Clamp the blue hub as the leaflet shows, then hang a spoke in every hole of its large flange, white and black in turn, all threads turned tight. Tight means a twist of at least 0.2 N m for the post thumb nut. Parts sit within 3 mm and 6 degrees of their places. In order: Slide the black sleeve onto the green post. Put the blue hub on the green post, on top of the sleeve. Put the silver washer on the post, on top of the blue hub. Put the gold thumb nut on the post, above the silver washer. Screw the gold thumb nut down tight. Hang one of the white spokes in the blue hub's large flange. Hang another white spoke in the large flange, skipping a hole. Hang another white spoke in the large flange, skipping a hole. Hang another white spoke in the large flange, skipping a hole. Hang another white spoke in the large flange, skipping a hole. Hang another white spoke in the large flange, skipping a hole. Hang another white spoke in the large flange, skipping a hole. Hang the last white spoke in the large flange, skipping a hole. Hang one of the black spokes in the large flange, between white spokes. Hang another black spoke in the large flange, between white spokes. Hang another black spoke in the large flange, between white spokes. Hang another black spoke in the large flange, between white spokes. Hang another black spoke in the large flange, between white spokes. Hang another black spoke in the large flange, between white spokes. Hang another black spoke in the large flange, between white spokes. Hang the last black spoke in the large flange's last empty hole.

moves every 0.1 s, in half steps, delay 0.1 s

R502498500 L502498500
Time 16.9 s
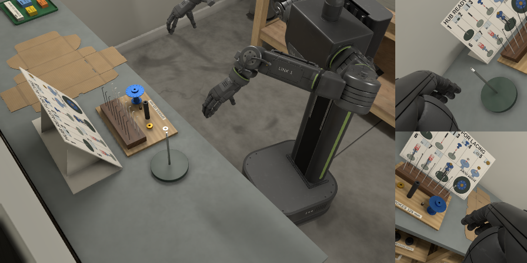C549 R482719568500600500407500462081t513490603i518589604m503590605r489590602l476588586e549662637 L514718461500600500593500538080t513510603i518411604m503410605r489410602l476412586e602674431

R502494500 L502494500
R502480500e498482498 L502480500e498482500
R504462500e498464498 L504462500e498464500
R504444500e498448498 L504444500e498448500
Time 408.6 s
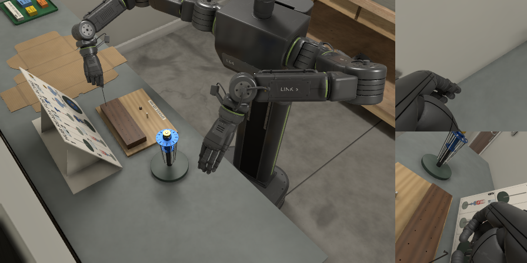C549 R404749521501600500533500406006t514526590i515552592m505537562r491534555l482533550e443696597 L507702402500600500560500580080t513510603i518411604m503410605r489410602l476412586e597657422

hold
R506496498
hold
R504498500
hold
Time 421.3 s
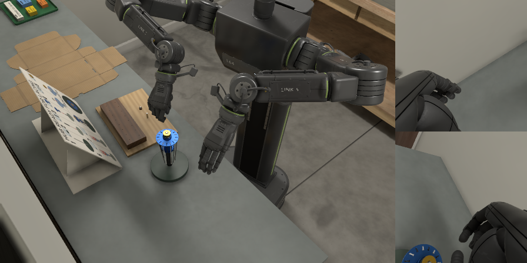C549 R471721452500600499468500405006t514526590i515552592m506536562r492534555l482533550e435666537 L507703402500600500560500580080t513510603i518411604m503410605r489410602l476412586e598657422

hold
hold
hold
hold
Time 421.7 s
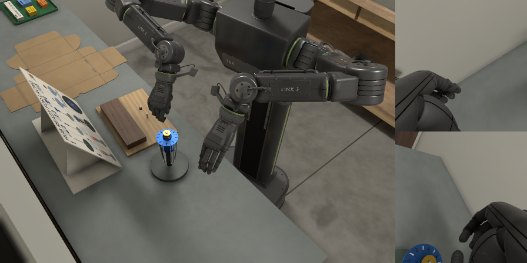C549 R471721453500600500468500405006t514526590i515552592m506536562r492534555l483533550e435666537 L507703402500600500560500580080t513510603i518411604m503410605r489410602l476412586e598657422

hold
hold
hold
Rt500500501i500501501
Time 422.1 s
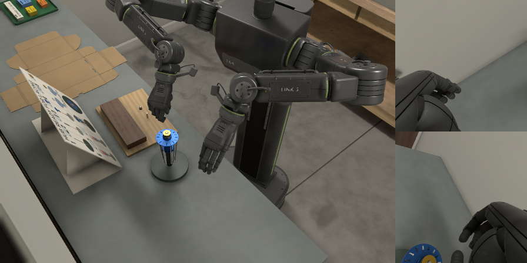C549 R471721453500600500468500405006t514526590i515552592m506536562r492534555l483533550e435666537 L507703402500600500560500580080t513510603i518411604m503410605r489410602l476412586e598657422

Rt501496506i499507507m499501507
Rt500484513i500519513m498507524
Rt500472513i501527512m499530539
Rt500469506i503528504m500548534
Rt498479500i505517499m500544518
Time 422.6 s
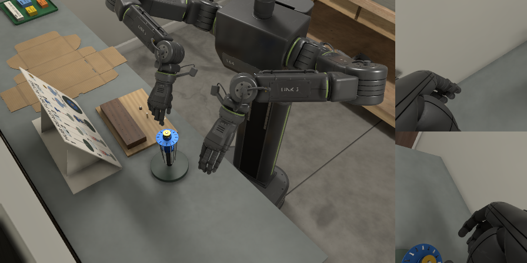C549 R471721453500600500468500405047t514505605i515578607m503552596r492534555l483533550e435666537 L507703402500600500560500580080t513510603i518411604m503410605r489410602l476412586e598657422

Rm502526503
Rm501511499
hold
Rt500499500
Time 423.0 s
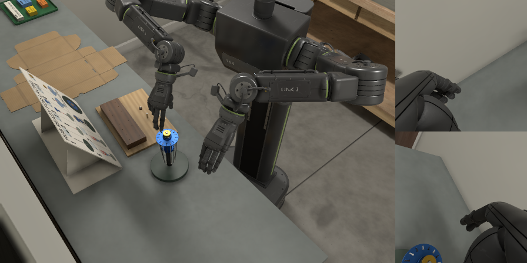C549 R471721453500600500468500405081t513490603i519588605m505588605r492534555l483533550e435666537 L507703402500600500560500580080t513510603i518411604m503410605r489410602l476412586e598657422

hold
hold
R502520502t500506501i501498500m500498500
R502542504t500512501i501493500m500492500
R502562504t500511501i500489500m500487500
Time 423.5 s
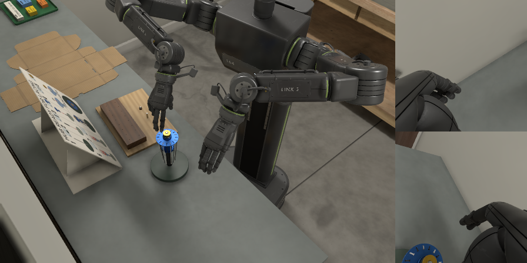C549 R471723453500600500468500405081t513493604i520586606m505589605r492534555l483533550e435666537 L507703402500600500560500580080t513510603i518411604m503410605r489410602l476412586e598657422

R502566504t500512500i500491499m500487500
R502558504t500512500i500490499m500487500
R502544502t500512500i500488500m500488500
R502532502i500487500m500488500
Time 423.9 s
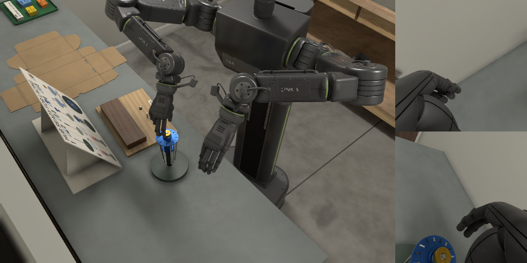C549 R471734453500600500468500405048t513510605i520570605m505570605r492534555l483533550e433672534 L507703401500600500560500580080t513510603i518411604m503410605r489410602l476412586e598657422

R502524502t500505500i500495500m500495500e500508492
R502520502t500503500i500496500m500495500
R502516502t500503500
R502516502m500498500
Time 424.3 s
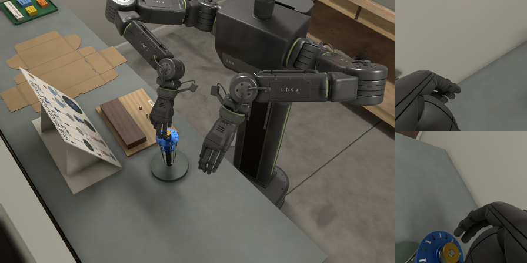C549 R471738453500600500468500405035t513515605i520562605m505562605r492534555l483533550e433674533 L507703402500600500560500580080t513510603i518411604m503410605r489410602l476412586e598657422

R500516502t501516497i499492499m500492498r500500499l500500499
R500510502t500504500i500498500m500498500r500499500l499500500
Rt500498500i500501500m500501500l500500501
Rt500495501m500504501r500500501l500500501
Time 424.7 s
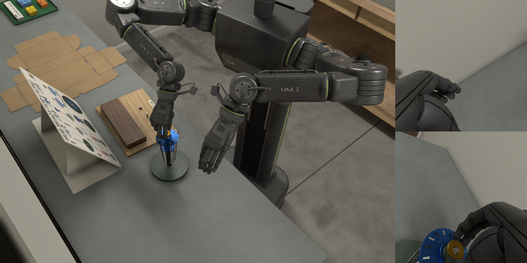C549 R471740453500600499468500405026t513520604i520559605m505559605r492533555l482533550e433675533 L507702402500600500560500580080t513510603i518411604m503410605r489410602l476412586e598657422

hold
Rt500499500
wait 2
R502500504
Rt500503500i500498500m500498500
Rt500505500i500496500m500495500
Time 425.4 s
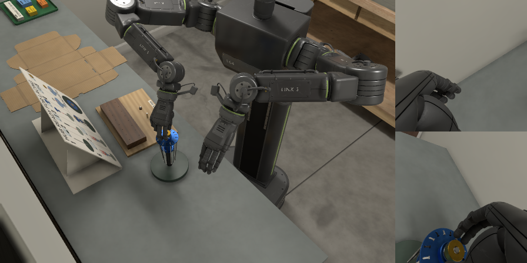C549 R471741453500600500468500405030t513518604i520561605m505561605r492534556l482533550e433675533 L507703402500600500560500580080t513510603i518411604m503410605r489410602l476412586e598657422

hold
Rt500504500i500496500m500495500
Rt500504500i500496500m500495500
Rt500499500i500496500m500495500
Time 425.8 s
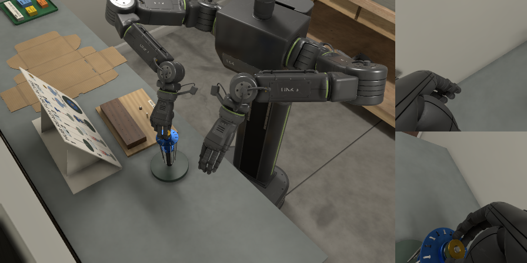C549 R471741453500600499468500405021t513522605i520556605m505555606r492534556l482533550e433675533 L507703402500600500560500580080t513510603i518411604m503410605r489410602l476412586e598657422

Rt500504499i500499500m500498499
R502500502t501515495i499494498m500494497r500500498l500500498
Rt503526491i499490497m500490495
Rt503528489i498488496m500488495r500500497l501500498
R502498502500504500500i498487496m499487495l501501498
R502498500500526500500r500500498
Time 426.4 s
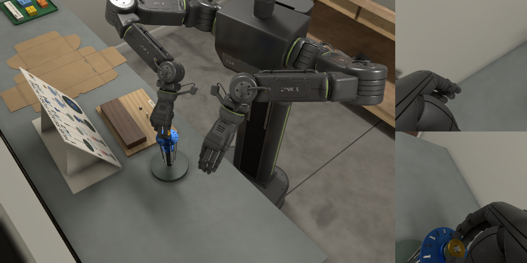C549 R471741453500600499468500405017t513525604i520555605m505554605r492534554l482533548e433675533 L507703402500600500560500580080t513510603i518411604m503410605r489410602l476412586e598657422

R502498500500554500500r500500498l500500498e518490455
R502500500500574500500r500500498l500500498e532466435
R502500500502582500500e549440424
R500498502502584500500t509526489m501487494r500500498l500500498e567422420
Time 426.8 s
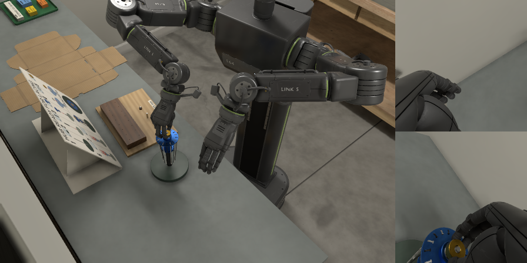C549 R472741453501600500441500419016t507525604i520553605m504554605r492534551l482533546e437671524 L507703402500600500560500580080t513510603i518411604m503410605r489410602l476412586e598657422

R500498504502580502500e573422424
R500498504500558502500t514526489m500485493r500500498l500500498
R500498504500532502500e533472469
Rt517526490m498484493r499501499l500501499
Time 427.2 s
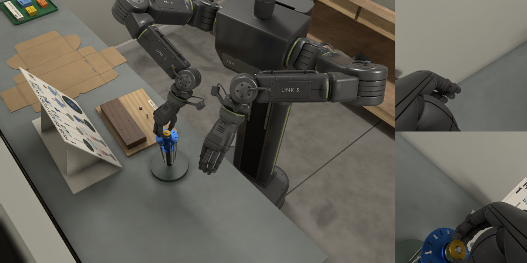C549 R472741453501600500414500449015t503526603i520552605m506555605r492534549l482534544e446661514 L507703401500600500560500580080t513510603i518411604m503410605r489410602l476412586e598657422

Rt519526489m498484492
hold
Rt519527489r500501499l500501500
Rt509514496i498493498m500493498
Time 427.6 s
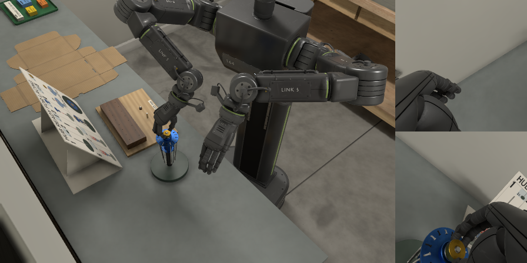C549 R471741453500600500413500451015t506526603i521554605m504553604r491535548l482534543e447660514 L507703402500600500560500580080t513510603i518411604m503410605r489410602l476412586e598657422

Rt498500500i499498500m501502502r500499500l500499500
Rt498499500i499499500m501503501r500499501l500499500
Rt499498499i499500499m501503500
Rt500498499i500501499m500503499
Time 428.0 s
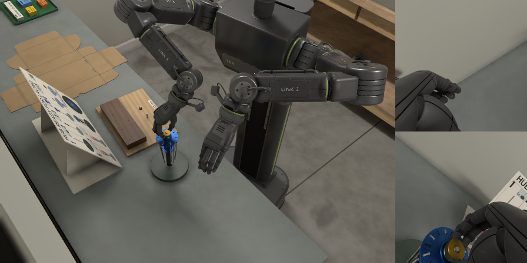C549 R471741453500600500413500451019t504524604i521555606m505556606r492534548l482534543e447660514 L507703401500600500560500580080t513510603i518411604m503410605r489410602l476412586e598657422

Rt501498500i500502500m500503500
Rt504493501i500507500m500507500r500500502l501499503
Rt506494501m500505500r500501504
Rt506497501i499504500m500502500r500500504
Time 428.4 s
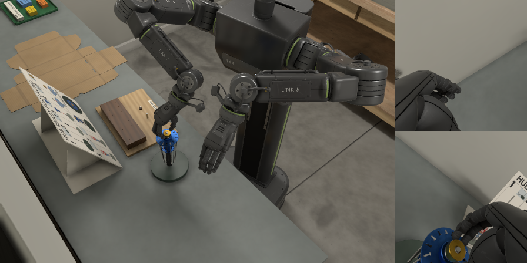C549 R472741453500600500413500451029t506519604i520559605m505561605r492534549l482533545e447660514 L507703402500600500560500580080t513510603i518411604m503410605r489410602l476412586e598657422

Rt504500501i499500500m500499500l500500504
Rt503500500r500500502
Rt502500500r500500502l500500503
hold
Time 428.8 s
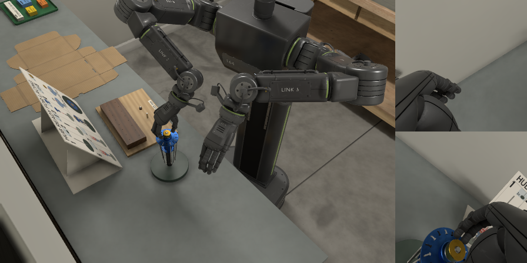C549 R472741453500600500413500451031t512517604i520561605m505561605r492534554l482533549e447660514 L507703401500600500560500580080t513510603i518411604m503410605r489410602l476412586e598657422

Rr500500502
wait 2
R500498502500494500500e502494502
R500498502500484500500e502490508
R500498502500462500500
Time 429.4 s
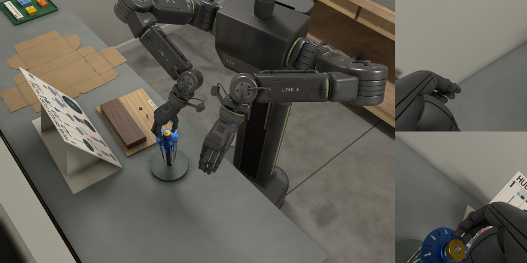C549 R471741453500600500413500451031t512517604i520561605m505561605r492534555l482533550e447660514 L507703401500600500560500580080t513510603i518411604m503410605r489410602l476412586e598657422

R500500504500438500500
R498500504500420500500e462506563
R498500504498412500500e456518571
R498498504498420500500e452538568
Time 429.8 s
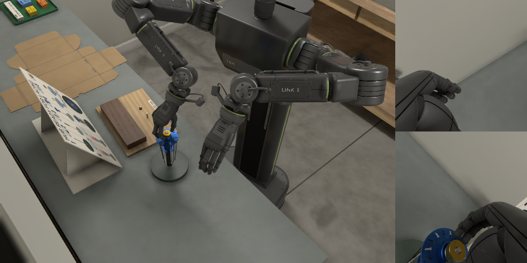C549 R471741453500600501436501423031t512517604i519561605m505561605r492534555l482533550e442660523 L507703401500600500560500580080t513510603i518411604m503410605r489410602l476412586e598657422

R500498504498436500500t500502500i500498500m500497500
R500498504498460500500t500504500i500496500m500495500
Rt500504500m500495500
Rt500504500i500496500m500495500
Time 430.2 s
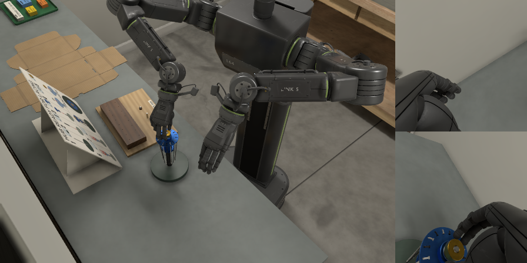C549 R471741453500600500466500406026t512520604i519558605m505558605r492534555l482533550e437664530 L507703402500600500560500580080t513510603i518411604m503410605r489410602l476412586e598657422

Rt500504500i500496500m500495500
Ri500496500m500495500
Rt500503499i500499499m500498499
Rt501514496i499494498m500494497r500500498l500500499
Rt503524491i499489496m500489494l501500498
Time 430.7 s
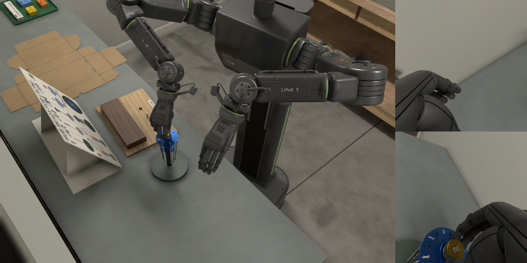C549 R471741453500600500468500405019t513524604i520556605m505554605r492534554l482533549e437664531 L507703402500600500560500580080t513510603i518411604m503410605r489410602l476412586e598657422

Rt503526490i499487496m499487494r500500498
R502498500500504500500i498486496r500500498l501500498
R502498500500526500500r500500498l500500498
R502498500500552500500t503525490r500500498l500500498
R502498500500572500500r500500498l500500498
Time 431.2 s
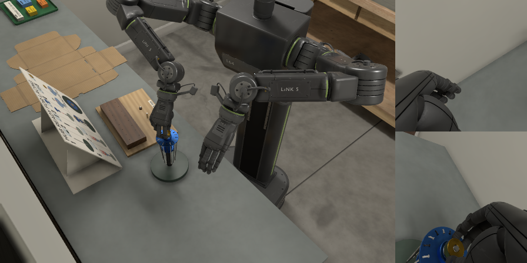C549 R471741453500600500460500408016t512524604i520555605m504552604r492534552l482533547e438664528 L507702402500600500560500580080t513510603i518411604m503410605r489410602l476412586e598657422

R502498500500582500500e532492433
R502500502500584500500t507526490r500500498l500501498e551468428
R502500502500580500500e567450428
R500498504500558502500t512525490r500500498l500501498
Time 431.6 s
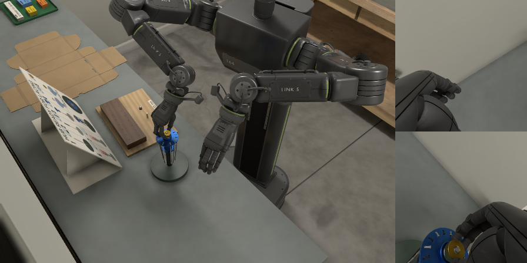C549 R471741453501600500424501435015t505525603i520553605m504553605r492534550l482534545e445660517 L507703401500600500560500580080t513510603i518411604m503410605r489410602l476412586e598657422

hold
R502498502t515524490r500501499l500501499
hold
Rt517524490i497487495r500501499
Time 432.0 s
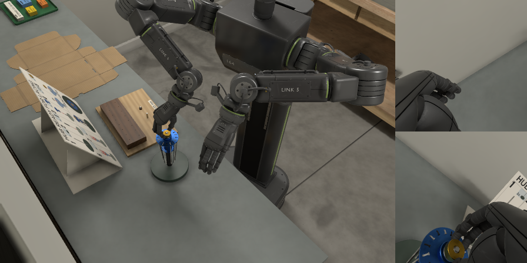C549 R471741453500600499413500451013t504527603i520553605m504552604r492534548l482535543e449658514 L507703402500600500560500580080t513510603i518411604m503410605r489410602l476412586e598657422

hold
Rt509513497i498493498m501495498
Rt499500500i500499500m500501500r500500501
Rt497499499i501500500
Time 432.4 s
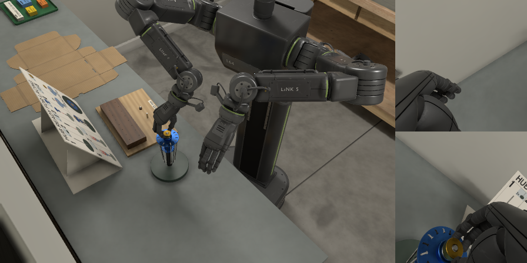C549 R471741453500600499413500451013t507527603i520555605m504549603r492535547l482535543e449658514 L507702402500600500560500580080t513510603i518411604m503410605r489410602l476412586e598657422

Rt498498500i501501500m499504501
Rt500498500i500501500m500503501
Rt501498500i500502500m500503500
Rt504493501i500506500m501508501r500500502l500498502
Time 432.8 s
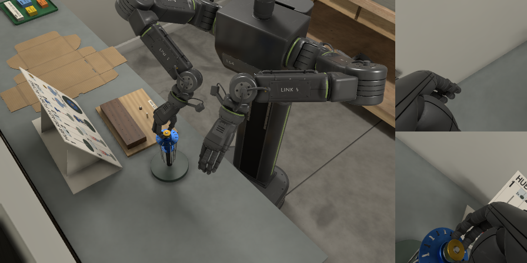C549 R471741453500600500413500451019t503524603i521556605m504554605r492535548l482535543e449658514 L507703401500600500560500580080t513510603i518411604m503410605r489410602l476412586e598657422

Rt508493501i500505500m501509500r500500503l501498503
Rt507495501i499503500m501506500r500499503l500499504
Rt505499501m501501500
Rr499500502l500500502
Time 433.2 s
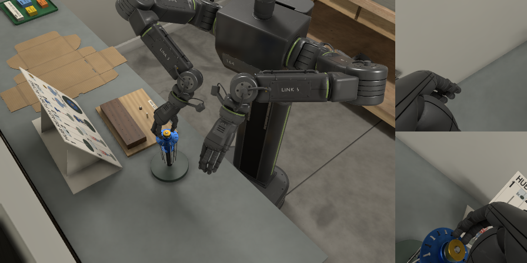C549 R471741453500600500413500451033t511517604i520561605m505562605r492534551l482533546e449658514 L507703401500600500560500580080t513510603i518411604m503410605r489410602l476412586e598657422

Rr500500502
Rr500500502l500500501
Rr500500502l500500501
Rl500500501
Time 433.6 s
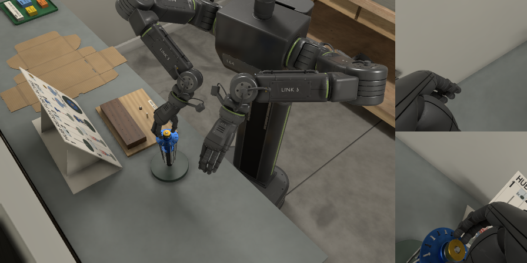C549 R471741453500600500413500451031t512517605i520561605m505561605r492534554l482533548e449658514 L507703401500600500560500580080t513510603i518411604m503410605r489410602l476412586e598657422

Rr500500502l500500501
hold
R500498502500494500500l501500501
R500498502500484500500e496496510
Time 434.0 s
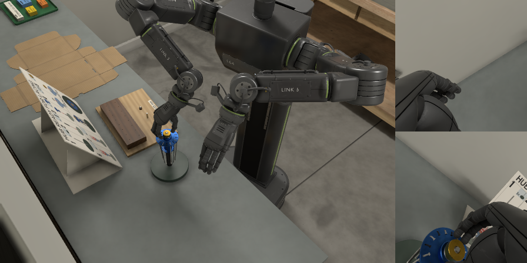C549 R471741453500600500413500451031t512517605i520561605m505561605r492534555l482533549e449658514 L507703401500600500560500580080t513510603i518411604m503410605r489410602l476412586e598657422

R500498502500462500500
R500498504500438500500
R500498504500418500500e452524564
R500498504500412500500e445534572
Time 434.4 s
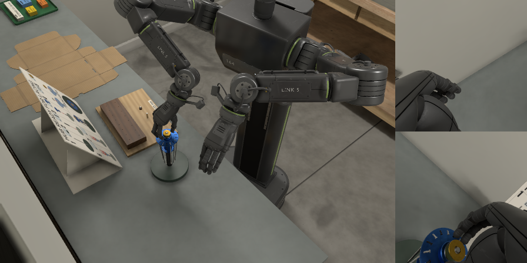C549 R471741453500600500427500432031t512517605i520561605m505561605r492534556l482533550e445658520 L507703401500600500560500580080t513510603i518411604m503410605r489410602l476412586e598657422

R498498504498420500500e446548570
R500498502498436500500
R500498502498460500500
hold
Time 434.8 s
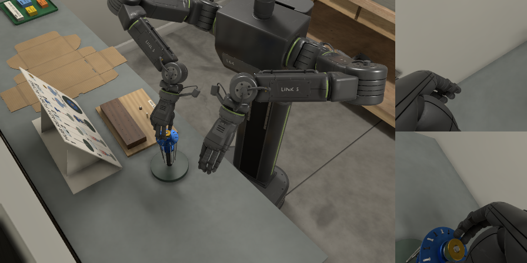C549 R471741453500600500463500407031t512517605i520561605m505561605r492534556l482533550e438664530 L507703402500600500560500580080t513510603i518411604m503410605r489410602l476412586e598657422

hold
hold
hold
R500500502
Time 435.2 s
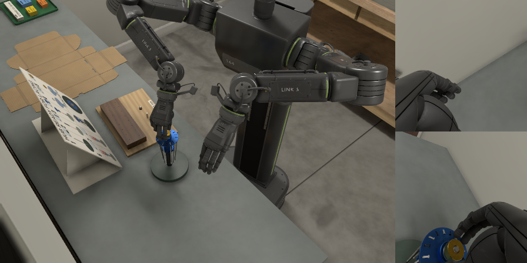C549 R471741453500600500468500405031t512517605i520561605m505561605r492534556l482533550e437664531 L507703402500600500560500580080t513510603i518411604m503410605r489410602l476412586e598657422

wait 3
R500500502
hold
hold
Rt500506500i500495500m500495500
hold
Rt500506500i500494500m500495500
Rt500501500i500494500m500495500
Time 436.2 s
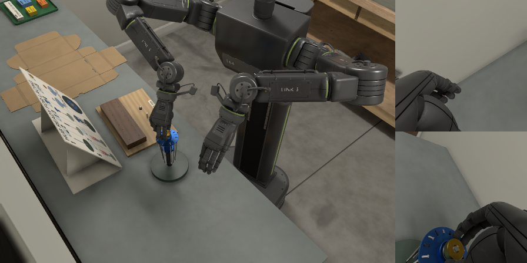C549 R471741453500600500468500405024t512521605i520558606m505558605r492534556l482533550e437664531 L507703402500600500560500580080t513510603i518411604m503410605r489410602l476412586e598657422

Ri500494500m500495500
Rt500500499i500499499m500495500
Rt500502499i500498499m500499500
Rt501513497i499492498m500496498r500500499l500500499
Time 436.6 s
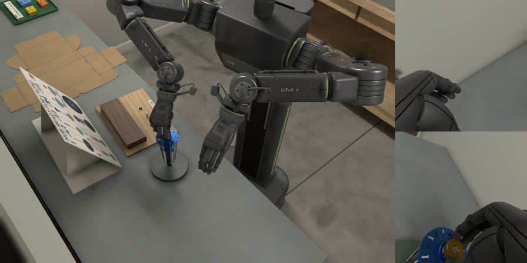C549 R471741453500600500468500405020t512521604i520555605m505553606r492534556l482533550e437664531 L507703401500600500560500580080t513510603i518411604m503410605r489410602l476412586e598657422

Rt502523493i498487497m499492496r500500497l500500498
Ri498487496
Rm500492496l500500498
Rt502521493i498486495r500500498l500500498
Rt502522492m500492496r500500498
Rt503525490i498485494m499491496r500500498l501501498
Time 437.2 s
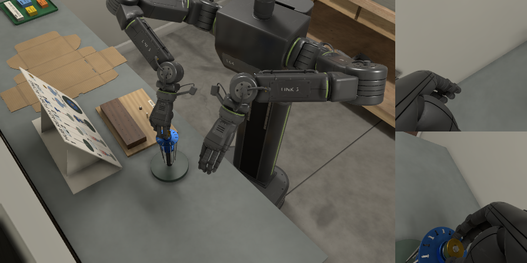C549 R471741453500600500468500405017t512523604i520554606m505551604r492534552l482533546e437664531 L507703402500600500560500580080t513510603i518411604m503410605r489410602l476412586e598657422

Rt503528489i498483494m499490496r500500498
Rr500500498l500500498
Rr500500498l500500498
Rr500500498
R504498500
hold
Rr499501499l500501499
hold
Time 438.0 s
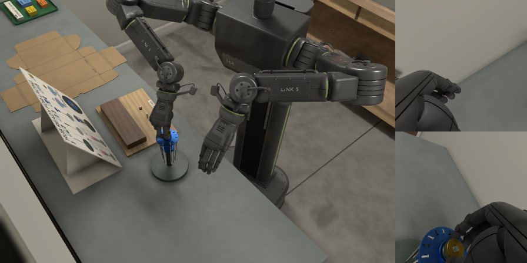C549 R471741453500600500468500405016t512524604i521554606m504550604r492534548l482535543e437664531 L507703402500600500560500580080t513510603i518411604m503410605r489410602l476412586e598657422

hold
R504498502500516500500
R504498502500532500500
R504498500500544500500i496482493r500501499
R504498500500546500500
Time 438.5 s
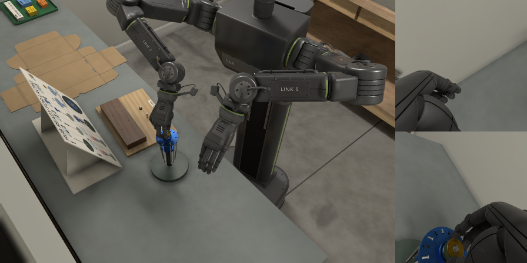C549 R471741453500600500458500409016t511524604i521553606m504551605r491535548l482535543e438664528 L507703402500600500560500580080t513510603i518411604m503410605r489410602l476412586e598657422

R504498500500534500500
Rt508528489i496484494m501489495r500501500
hold
hold
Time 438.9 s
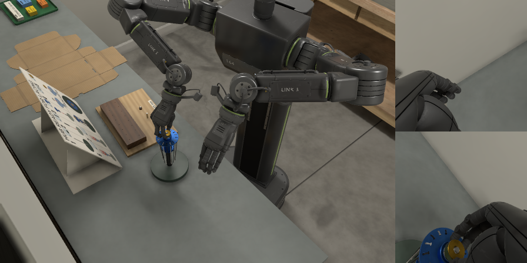C549 R471741453500600500442500419015t508524604i521552605m505552605r491536547l482535542e439664524 L507703401500600500560500580080t513510603i518411604m503410605r489410602l476412586e598657422

Rt511528489
hold
R504498502500510500500
R504498502500526500500
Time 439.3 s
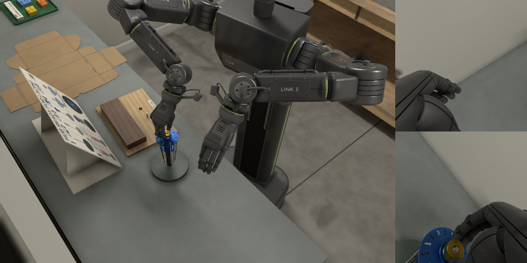C549 R471741453500600500441500419016t509524604i520552606m506552605r492536547l482535542e440664524 L507703402500600500560500580080t513510603i518411604m503410605r489410602l476412586e598657422

R504498502500532500500t511528488
hold
Rt513528488m498488494
hold
